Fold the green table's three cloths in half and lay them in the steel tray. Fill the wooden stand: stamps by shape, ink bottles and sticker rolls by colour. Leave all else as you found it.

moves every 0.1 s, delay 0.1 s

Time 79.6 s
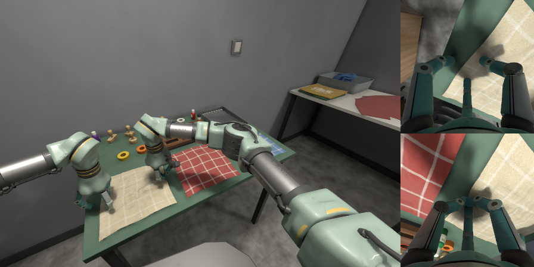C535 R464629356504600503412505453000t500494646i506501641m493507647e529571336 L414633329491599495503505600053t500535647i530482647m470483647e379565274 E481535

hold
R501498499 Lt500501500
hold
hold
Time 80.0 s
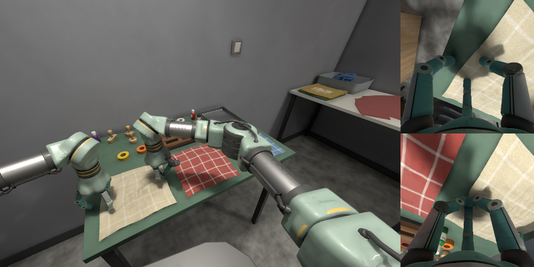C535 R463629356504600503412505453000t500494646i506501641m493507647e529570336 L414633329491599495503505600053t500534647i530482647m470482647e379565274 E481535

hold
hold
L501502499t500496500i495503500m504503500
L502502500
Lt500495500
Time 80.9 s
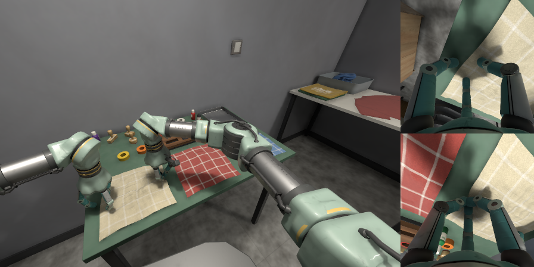C535 R463629356504600503412505453000t500494646i506501641m493507647e529570337 L414633330491599496503505600041t500529647i522487647m473482647e380565275 E481535

L504502500t500494500i495503500m504505500
Lt500494500i495503500m504505500
L504503499t500499500i495503500m504505500
L504503499i495503500m504504500
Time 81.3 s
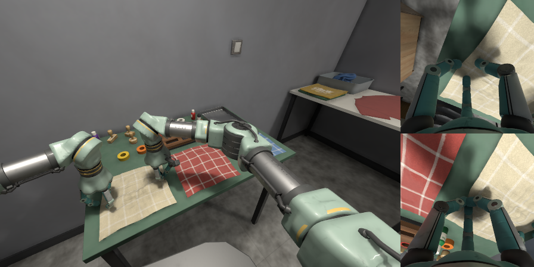C535 R463629355504600503412505453000t500494646i506501641m493507647e529570336 L415633330491599496502504600031t500525647i517490647m478485647e380565275 E481535

L505503499i495503500m505504500
Li495503500m505505500
L504503500t500501500i495503500
L504503500i495503500m505506500
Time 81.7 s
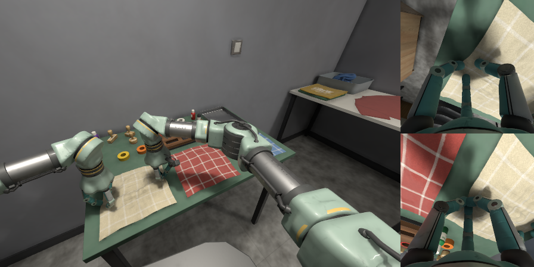C535 R463629356504600503412505453000t500494646i506501641m493507647e529570337 L416633330491599496503505600025t500525647i512493647m481486647e381565276 E481535

L503503501i495503499m505506499
Li495503499
Li495503499m505507499
Li496503500
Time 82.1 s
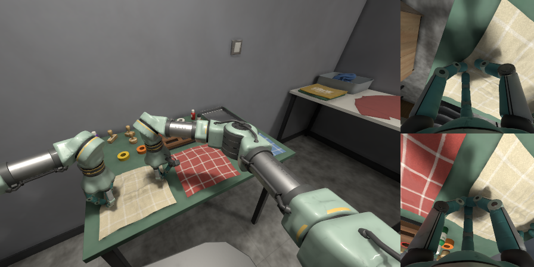C535 R463629356504600503412505453000t500494646i506501641m493507647e529570337 L416633331491599495503505600016t500524646i505497646m486488647e381565276 E481535

Li496502500
Li496502500m504506499
Li497502500m504506499
Lm504506499
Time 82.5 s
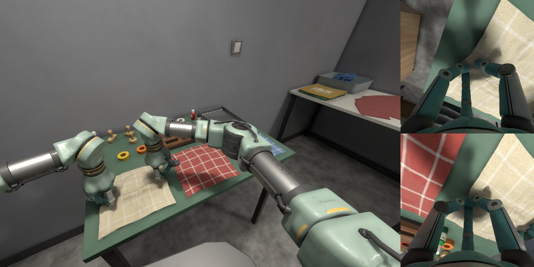C535 R463629356504600503412505453000t500494646i506501641m493507647e529570337 L416633331491599495503505600012t500524646i502499647m488489647e381565276 E481535

Lm505506499
Lt500495498i493504495m507508495
L500503500t500484494i481511485m519515487
Lt500475488i471516473m529520476
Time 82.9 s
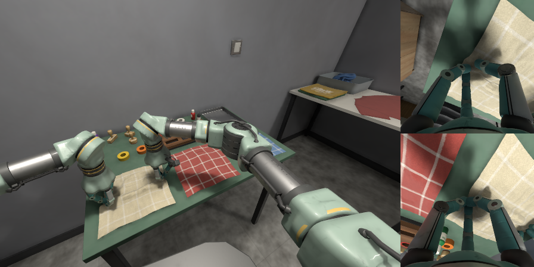C535 R463629356504600503412505453000t500494646i506501641m493507647e529570336 L416633331491599495503505600007t500520645i496505643m493494645e381566276 E481535

L501500498t500478488i474512475m527517476
L501498498t500484491i487505487m520514481
Lt500490495i500499503m508510492
L501496499i505495509m501506500
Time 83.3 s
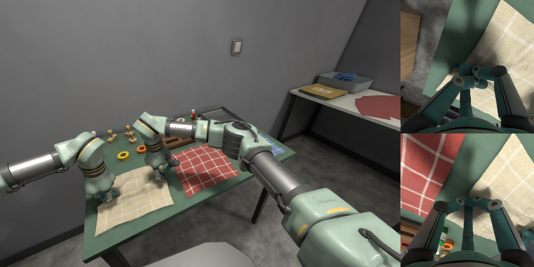C535 R463629355504600503412505453000t500494646i506501641m493507647e529570336 L417634330491599495503505600018t500502638i473518621m516503629e382566276 E481535

Lt500509509i527482526m480495518
Lt500502509m481495517
Lt500497507m484497514
Lt500526509m494503505
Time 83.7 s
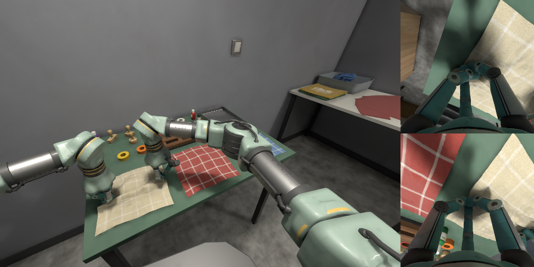C535 R463629355504600503412505453000t500494646i506501641m493507647e529570336 L416633331491599496503505600002t500506647i487508637m503495645e382565276 E481535

Lt500555501
Lt500550498
Lt500543498
Lt500534498
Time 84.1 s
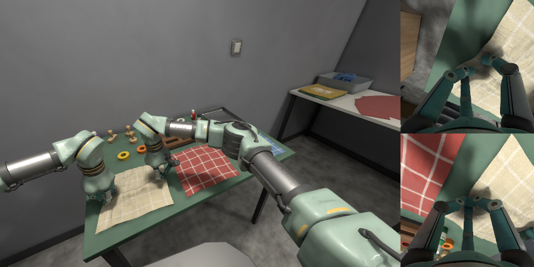C535 R463629356504600503412505453000t500494646i506501641m493507647e529570337 L416632331491599496503505600025t500547647i495507642m499494649e381565277 E481535

Lt500521499
Lt500515499
Lt500501498
Lt500494499
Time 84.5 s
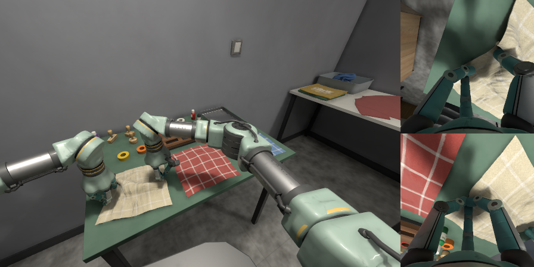C535 R463629356504600503412505453000t500494646i506501641m493507647e529570337 L416633331491599496503504600034t500561647i495507642m500493649e381565276 E481535

Lt500493500
Lt500492500
Lt500493500m500507498
hold
Lt500494500
hold
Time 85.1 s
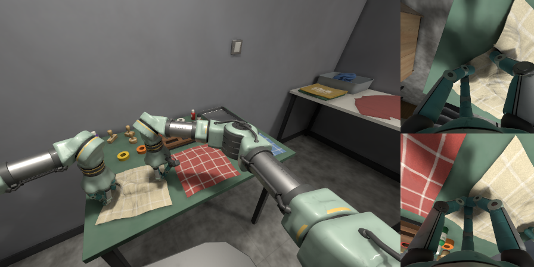C535 R463629355504600503412505453000t500494646i506501641m493507647e529570336 L416633331491599496503504600028t500552646i496506643m500493648e381565276 E481535

Lt500495500
Lt500495500
Lt500495500
hold
Lt500495500
Lt500478500i523483505m479493499
L501499498t500476499i534477505m465485495
L501497498t500476498i529480503m463485493
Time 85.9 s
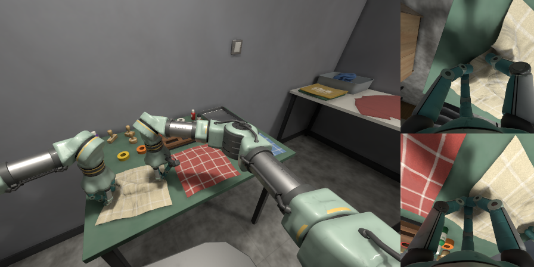C535 R463629355504600503412505453000t500494646i506501641m493507647e529570336 L416633331491599496503504600029t500536647i511495647m485488647e381565276 E481535

L501494498t500485498i517489500m481493498
L501490499t500496499m497500501
L501488499t500506501m505504503
L501487499t500510501
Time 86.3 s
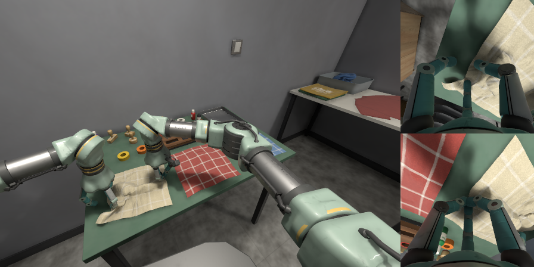C535 R464629355504600503412505453000t500494646i506501641m493507647e529570336 L417631330491599495503505600046t500525645i528484647m468482645e381564276 E481535

L501487500t500508501m503502501
L501487502
L502488503
L502488505
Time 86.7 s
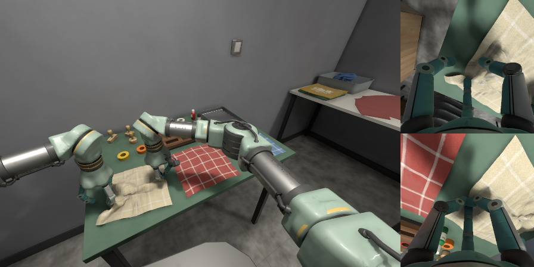C535 R464629355504600503412505453000t500494646i506501641m493507647e529570336 L416627331491599495503505600050t500533646i528484647m471484646e381562276 E481535

L502489505
L502490505
L502492504
L502494503
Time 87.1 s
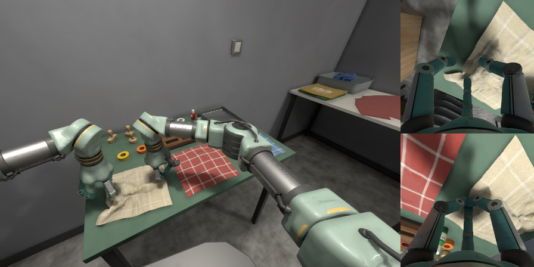C535 R463629355504600503412505453000t500494646i506501641m493507647e529570336 L417624333491599495503505600050t500533646i528484647m471484646e383560277 E481535

hold
hold
hold
L501501499
L500503499
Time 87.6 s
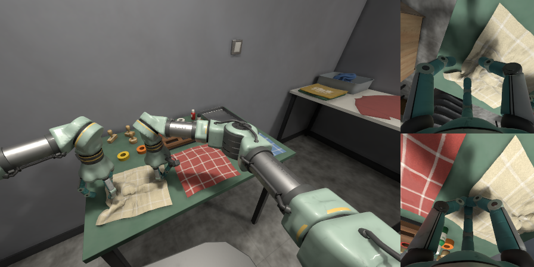C535 R463629355504600503412505453000t500494646i506501641m493507647e529570336 L417623334491599495503505600050t500533646i528484647m471484646e383559278 E481535

L500507499
L500510499
L500513500
L500514500
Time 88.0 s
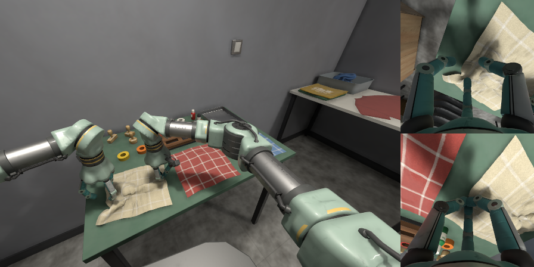C535 R463629355504600503412505453000t500494646i506501641m493507647e529570336 L417627334491599495503505600050t500533646i528484647m471484646e383561278 E481535

L500514500
L500512499
L501510499
L501508499
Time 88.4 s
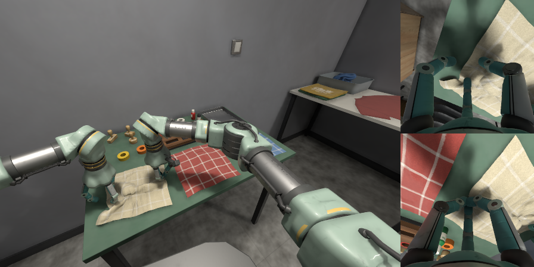C535 R463629355504600503412505453000t500494646i506501641m493507647e529570336 L417631334491599495503505600050t500533646i528484647m471484646e383564278 E481535

hold
hold
hold
Lt500491500m509505500
Lt500488501m509505501
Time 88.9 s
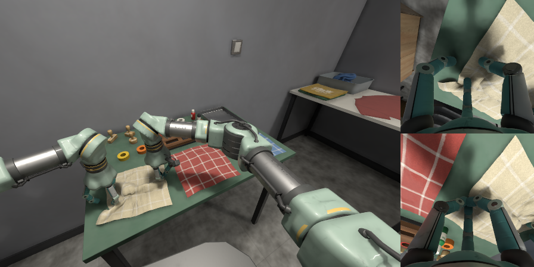C535 R463629355504600503412505453000t500494646i506501641m493507647e529570336 L417633334491599495503505600048t500531646i528484647m472484646e383565278 E481535

Lt500490500m509505500
Lm506504500
hold
L500500499500500500500
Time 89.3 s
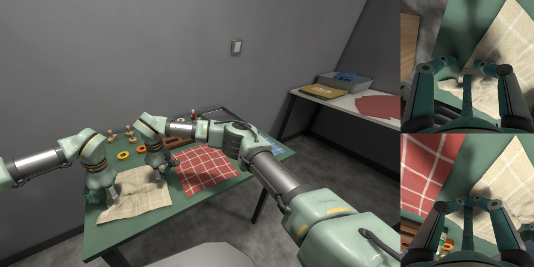C535 R463629355504600503412505453000t500494646i506501641m493507647e529570336 L417633334491599495503505600035t500522647i528484647m480489647e383565278 E481535

hold
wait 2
Lt500512500
hold
hold
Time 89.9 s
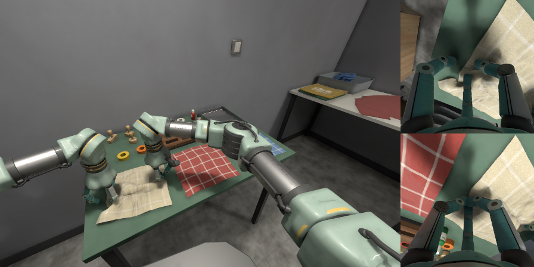C535 R463629355504600503412505453000t500494646i506501641m493507647e529570336 L417633334491599495503505600040t500529646i528484647m480489647e383565278 E481535

hold
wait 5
L500500500499500500500
L500500500498500499500
L500500500498500499500
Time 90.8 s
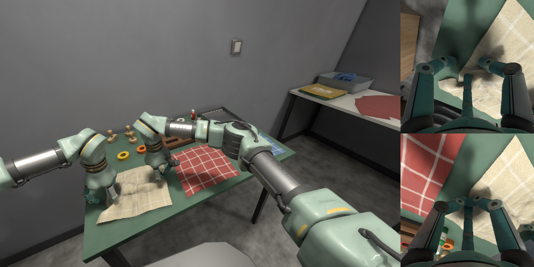C535 R463629356504600503412505453000t500494646i506501641m493507647e529570336 L417633334491599495503506600042t500532646i528484647m480489647e384565278 E481535

L500500500498500499500
hold
hold
L501501499499500500500
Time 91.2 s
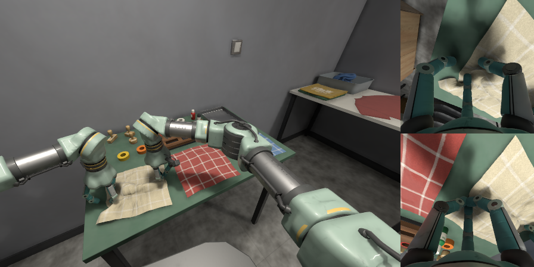C535 R463629356504600503412505453000t500494646i506501641m493507647e529570336 L416633334493599493503507600041t500532646i528484647m481490647e384565279 E481535

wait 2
Lt500492501
Lt500488502
Lt500488501
Lt500489499
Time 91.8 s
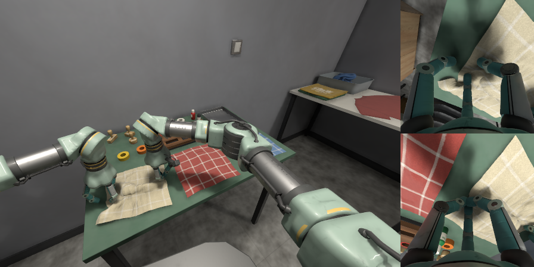C535 R463629355504600503412505453000t500494646i506501641m493507647e529570336 L416632334493599493503507600039t500529648i528484647m481490647e384565279 E481535

hold
hold
hold
hold
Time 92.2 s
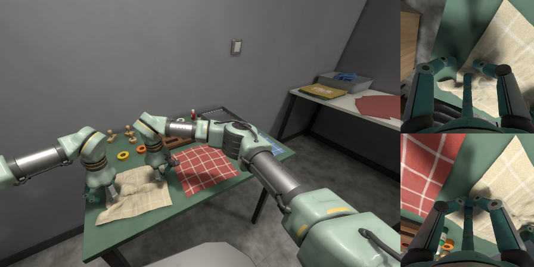C535 R463629355504600503412505453000t500494646i506501641m493507647e529570336 L417632334493599493503507600034t500521647i528484647m481490647e384565279 E481535

hold
Lt500487499m507504501
hold
Lt500487498m508504500
Lm509505498
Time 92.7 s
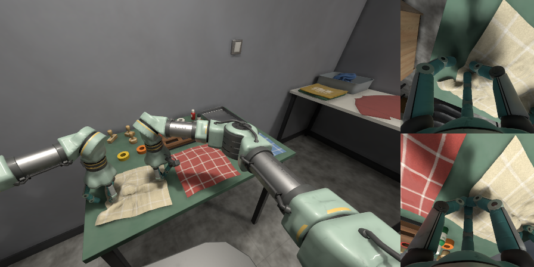C535 R463629355504600503412505453000t500494646i506501641m493507647e529570336 L417633334493599492503508600022t500509647i528484647m485493648e384565279 E481535

hold
hold
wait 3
R501497499 L499498499
R501495499 L499495499
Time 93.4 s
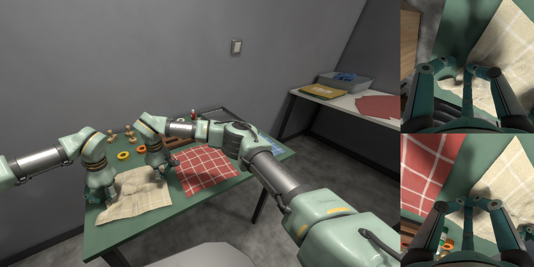C535 R463629356504600503412505453000t500494646i506501641m493507647e529570336 L417633334493599492503509600018t500507646i528484647m489494648e384565279 E481535

R501492499 L500490498
R501490499 L501485498
R501489499 L502482497
R501488499 L502481497
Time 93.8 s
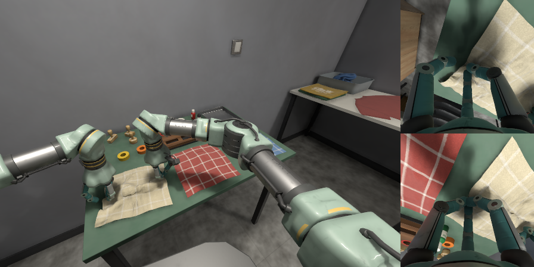C535 R464626355504600503412505453000t500494646i506501641m493507647e530568336 L417629333493599492503508600018t500507646i528484647m490495648e384562278 E481535

R501489499 L502481497
R501489499 L502482498
R501490499 L502485498
R501492499 L502488498
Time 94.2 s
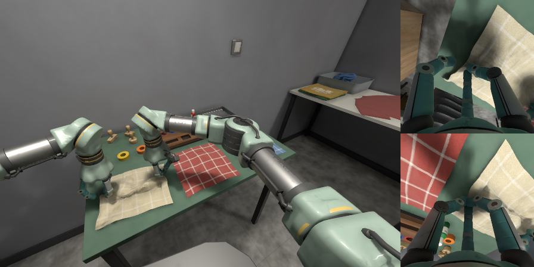C535 R464623355504600503412505453000t500494646i506501641m493507647e530566337 L417624333493599492503508600018t500507646i528484647m490495648e383559278 E481535

L501491499
R501497499 L501495499
hold
hold
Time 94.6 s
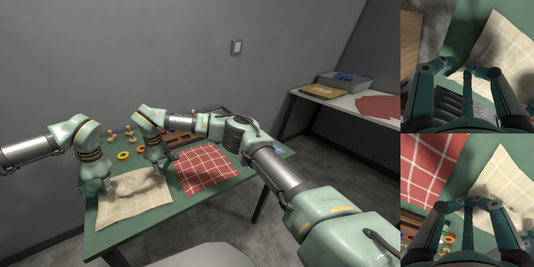C535 R464622355504600503412505453000t500494646i506501641m493507647e530565337 L417622333493599492503508600018t500507646i528484647m490495648e383558278 E481535

hold
R502496499 L501496499
R502493500 L501493498
R502487500 L500487498
R502482500 L500482497
R503476501 L499476497
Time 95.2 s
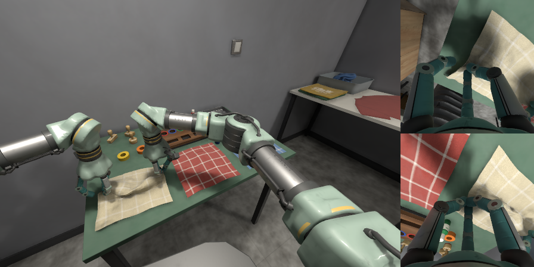C535 R464620355504600503412505453000t500494646i506501641m493507647e530563337 L417620332493599492503508600018t500507646i528484647m490495648e383556278 E481535

R503472501 L499472496
R503470501 L499470496
R503469500 L500469496
R503469500 L500468497
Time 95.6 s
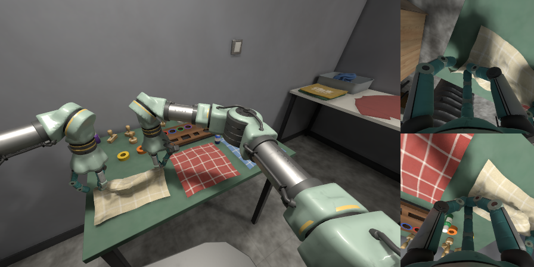C535 R464611356504600503412505453000t500494646i506501641m493507647e530557337 L416611331493599492503508600018t500507646i528484647m490495648e383550276 E481535

R502468500 L500468497
R502468500 L500468498
R502469500 L500469498
R502469500 L501469498
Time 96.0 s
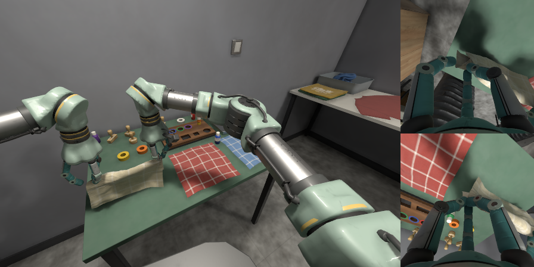C535 R465602356504600503412505453000t500494646i506501641m493507647e530551336 L416602331493599492503508600018t500507646i528484647m490495648e383544276 E481535

R502469499 L501469498
R502469500 L501468498
R502469499 L500469498
R501472499 L500471499
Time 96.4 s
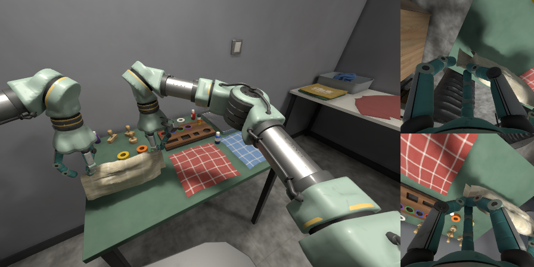C535 R465591357504600503412505453000t500494646i506501641m493507647e529542335 L416591331493599492503508600018t500507646i528484647m490495648e384536274 E481535

R501475499 L501475499
R501481499 L501481499
R502486499 L501486499
L501492499
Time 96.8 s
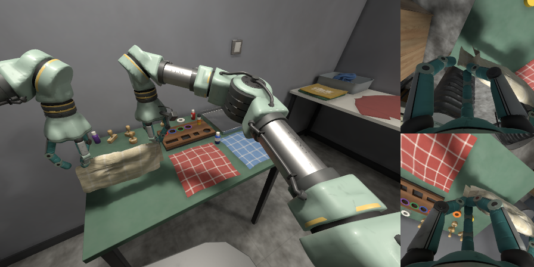C535 R465584357504600503412505453000t500494646i506501641m493507647e528538334 L416584331493599492503508600018t500507646i528484647m490494648e386532274 E481535

hold
R501498499
hold
hold
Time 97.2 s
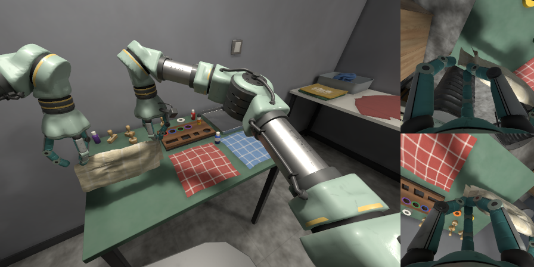C535 R465582357504600503412505453000t500494646i506501641m493507647e528537333 L416582330493599492503508600018t500507646i528484647m490495648e386531274 E481535

hold
hold
hold
hold
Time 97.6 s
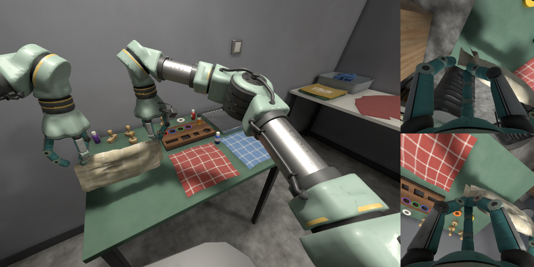C535 R465582357504600503412505453000t500494646i506501641m493507647e528537333 L416582330493599492503508600018t500507646i528484647m490495648e386531274 E481535

hold
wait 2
B500496501
B500490503
B501483506
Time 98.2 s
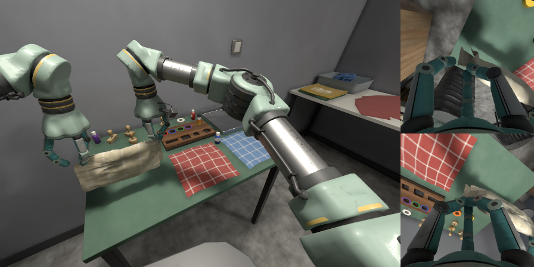C535 R465582357505600503412506453000t500494646i506501641m493507647e530537334 L416582331493599492503508600018t500507646i528484647m490494648e388531274 E481535

B501476508
B501469510
B501463513
B501457515
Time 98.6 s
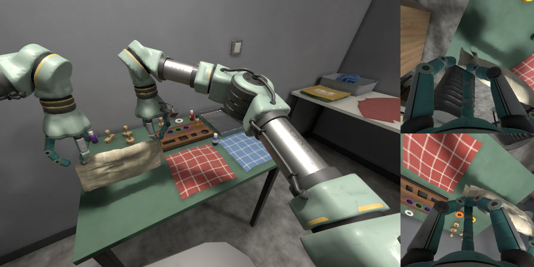C535 R466582357505600503412505453000t500494646i506501641m493507647e530537334 L416582331493599492503508600018t500507646i528484647m490494648e387531274 E481535

B501452516
B502447517
B502442519
B502438521
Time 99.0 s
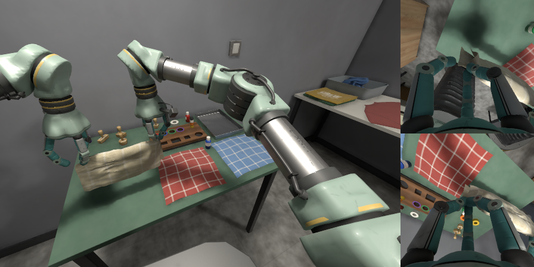C535 R465582357505600503412505453000t500494646i506501641m493507647e531537335 L416582331493599492503508600018t500507646i528484647m490494648e389531275 E481535

B503435522
B503432523
B503430524
B503428524
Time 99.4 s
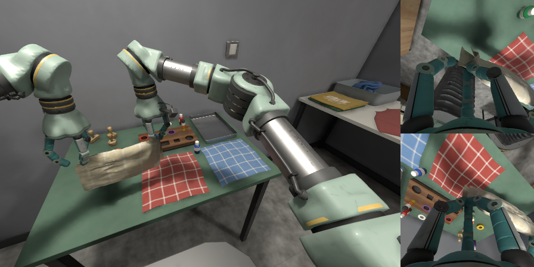C535 R465582357505600503412505453000t500494646i506501641m493507647e529537334 L416582331493599492503508600018t500507646i528484647m490494648e386531274 E481535

B503427524
B503426524
B503427525
B503428525
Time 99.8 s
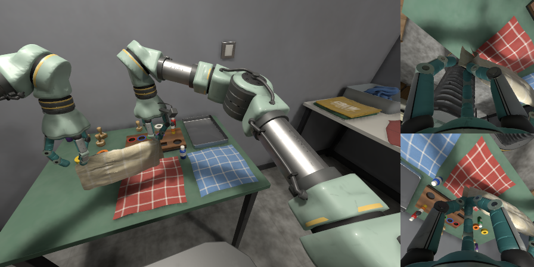C535 R465582357505600503412505453000t500494646i506501641m493507647e528537333 L416582331493599492503508600018t500507646i528484647m490494648e386531274 E481535

B502430524
B502432522
B503435522
B503438521
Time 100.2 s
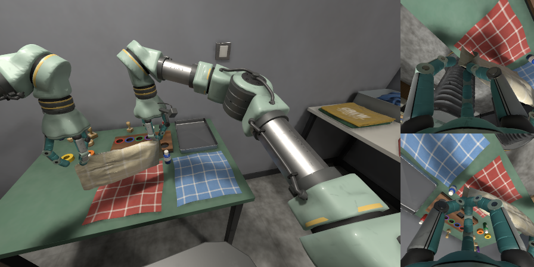C535 R465582357504600503412505453000t500494646i506501641m493507647e530537335 L416582331493599492503508600018t500507646i528484647m490494648e388531274 E481535

B502442519
B502447517
B502452516
B501458515
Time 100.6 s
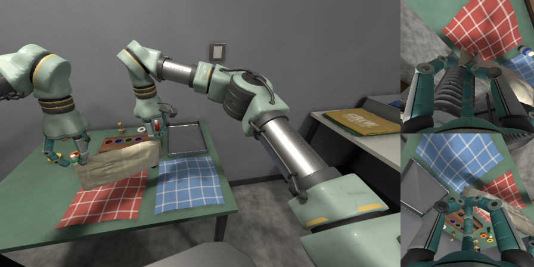C535 R465582357504600503412505453000t500494646i506501641m493507647e529537334 L415582330492599492503508600018t500507646i528484647m490494648e387531274 E481535

B501463513
B501469510
B501476508
B500483506
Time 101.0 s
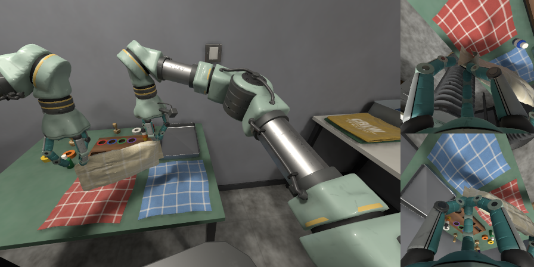C535 R465582357504600503412505453000t500494646i506501641m493507647e528537334 L415582330492599492503508600018t500507646i528484647m490494648e386531274 E481535

B500490504
B500495502
B499493505
B498483513
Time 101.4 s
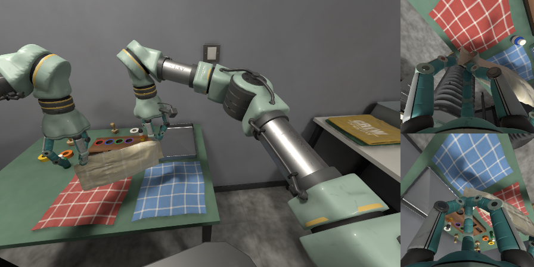C535 R465582357504600503412505453000t500494646i506501641m493507647e528537333 L415582330492599492503508600018t500507646i528484647m490494648e385531274 E481535

B497471522
B497460530
B496450536
B496443542
